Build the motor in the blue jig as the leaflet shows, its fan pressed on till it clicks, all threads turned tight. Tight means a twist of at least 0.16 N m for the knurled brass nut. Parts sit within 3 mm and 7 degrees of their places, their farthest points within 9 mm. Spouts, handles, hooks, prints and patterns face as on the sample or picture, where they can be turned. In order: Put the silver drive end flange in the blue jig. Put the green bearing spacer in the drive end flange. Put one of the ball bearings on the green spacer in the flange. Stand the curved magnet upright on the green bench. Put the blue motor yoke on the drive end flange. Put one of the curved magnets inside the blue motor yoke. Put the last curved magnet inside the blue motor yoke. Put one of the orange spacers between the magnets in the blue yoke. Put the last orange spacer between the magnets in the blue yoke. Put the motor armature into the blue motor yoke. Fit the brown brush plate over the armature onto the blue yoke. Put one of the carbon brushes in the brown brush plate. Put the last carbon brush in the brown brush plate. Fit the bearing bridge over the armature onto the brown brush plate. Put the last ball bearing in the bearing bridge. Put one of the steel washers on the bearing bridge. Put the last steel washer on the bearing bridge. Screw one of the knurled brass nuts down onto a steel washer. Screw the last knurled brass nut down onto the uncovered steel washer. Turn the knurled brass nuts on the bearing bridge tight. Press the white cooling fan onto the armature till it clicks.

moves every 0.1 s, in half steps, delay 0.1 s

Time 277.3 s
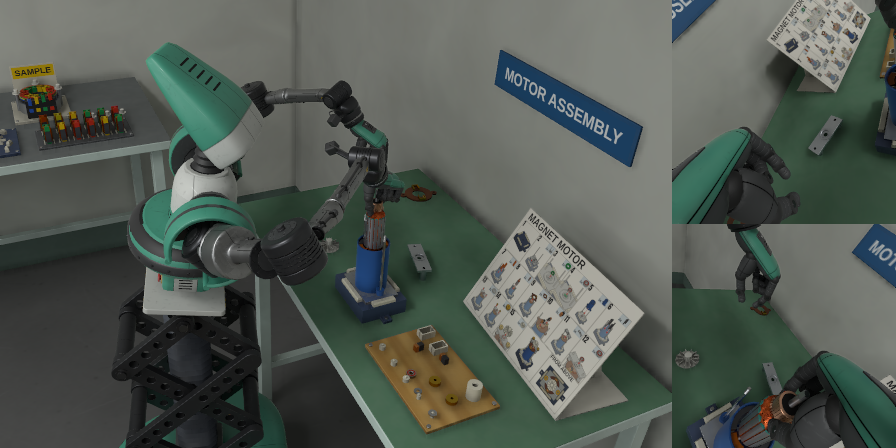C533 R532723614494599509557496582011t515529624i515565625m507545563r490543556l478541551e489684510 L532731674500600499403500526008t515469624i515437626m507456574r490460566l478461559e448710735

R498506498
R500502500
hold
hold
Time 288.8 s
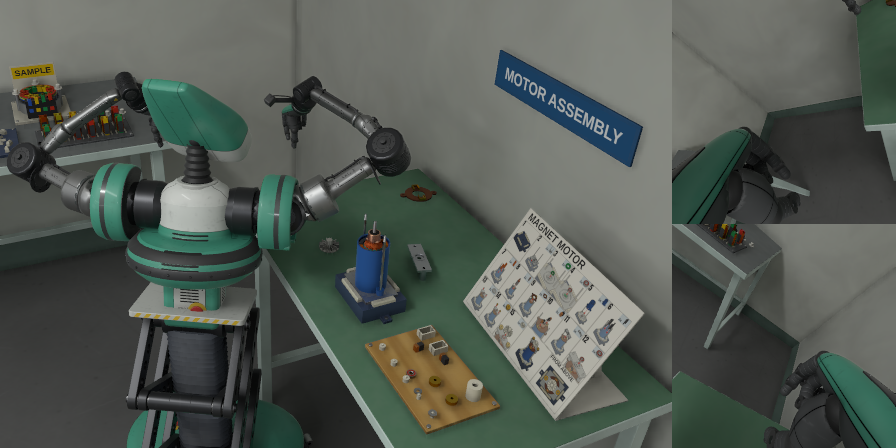C533 R475737728502600500465501594024t515519624i515574625m506544575r490540566l478539559e540701642 L385737717500600498451498413008t515469624i515437626m507456574r490460566l478461559e306733673

R500540498e503548506 L500540498e505558526
R500540498e503548506 L502540498e505558527
R500540498e503548506 L502540498e505558527
R500536498e503548506 L500536498e508556529
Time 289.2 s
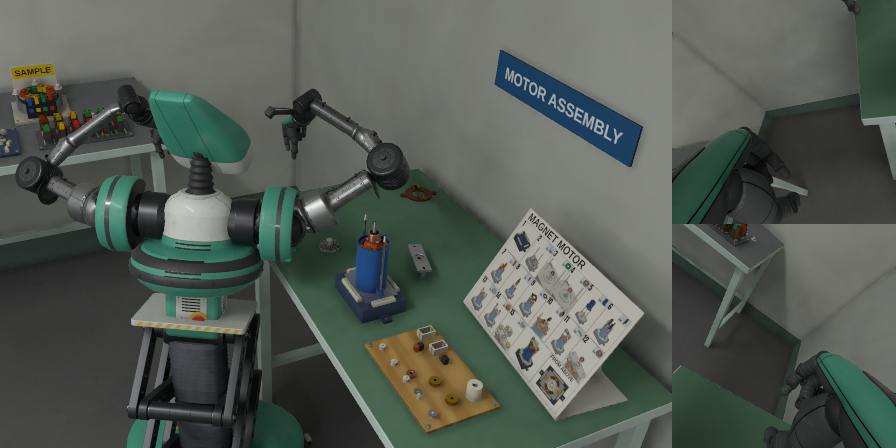C533 R475746728501600500465501594024t515519624i515574625m506544575r490540566l478539559e541711643 L385746717500600498451498413008t515469624i515437626m507456574r490460566l478461559e307746678

R500530498e501546504 L500532498e508554531
R499522496e500546502 L499522496e514552540
R499510494502498500500e498528498 L499510494502500500500e515538534
R499498496 L499498496e510516518
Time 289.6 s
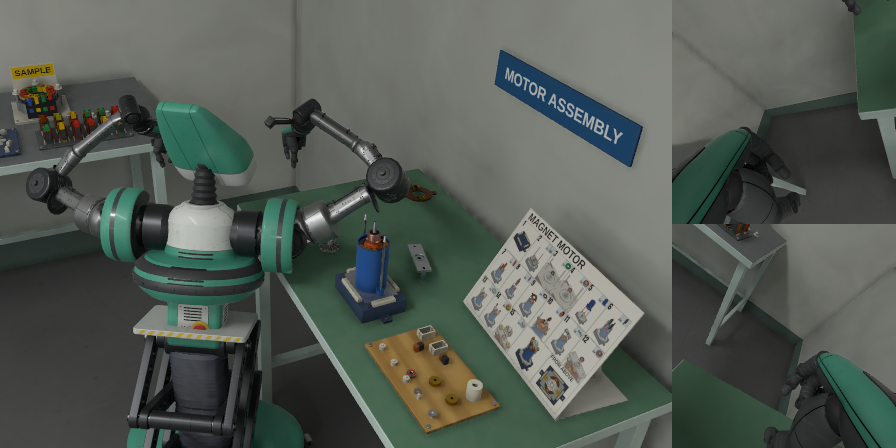C533 R475752728502600500465501594024t515519624i515574625m506544575r490540566l478539559e541722644 L385752717500600499451499413008t515469624i515437626m507456574r490460566l478461559e309758685

hold
hold
hold
hold
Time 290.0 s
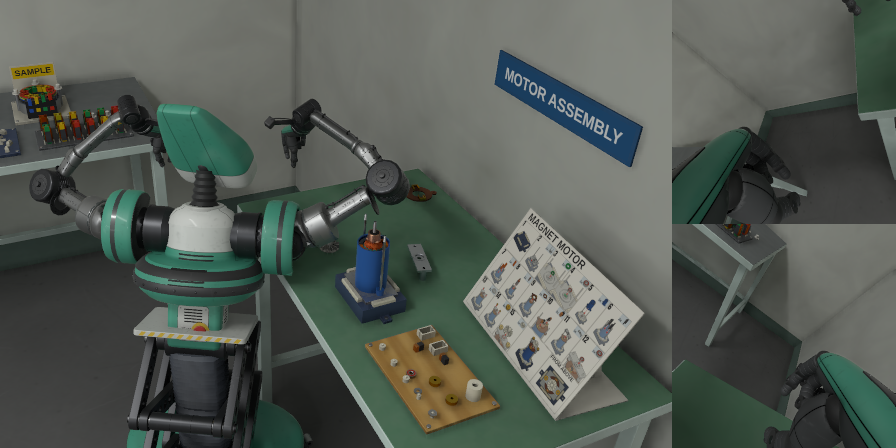C533 R475751727502600501464500593024t515519624i515574625m506544575r490540566l478539559e541723644 L385751716500600499451500413008t515469624i515437626m507456574r490460566l478461559e310760687

Ri500501500
Rt500494501i501508501m500500509
Rt500483502i503519502m499507529
R500500500t500474499i505527499m499535545
